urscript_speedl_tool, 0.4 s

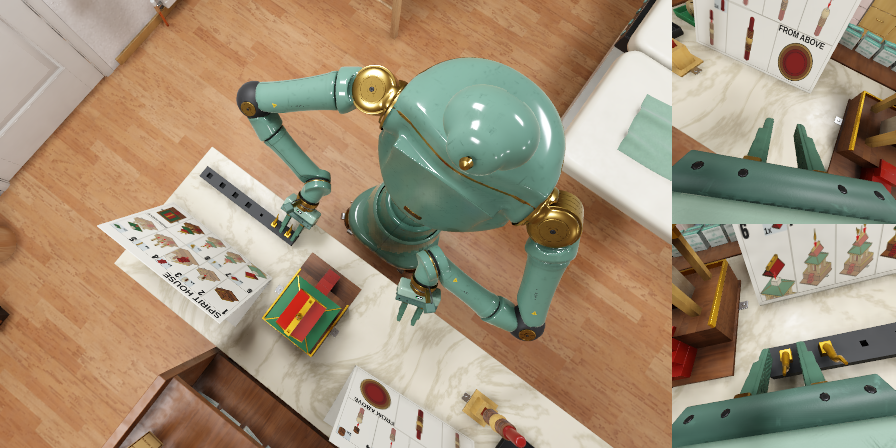R -152 1268 172, -47 63 -61, -80 -1 60, 35. L 199 1162 -85, -22 68 -70, -95 0 30, 30. Base. Camera 2166, 0 99 16, 100 0 0

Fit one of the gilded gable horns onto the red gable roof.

speedl(in_tool([-0.008, 0.001, 0.020, 0.00, 0.00, 0.00]), a=5) # right
rq_move(174) # right
speedl(in_tool([0.000, 0.000, 0.000, 0.00, 0.00, 0.00]), a=5) # left
rq_move(186) # left
set_base([0.000, 0.000, 0.000])
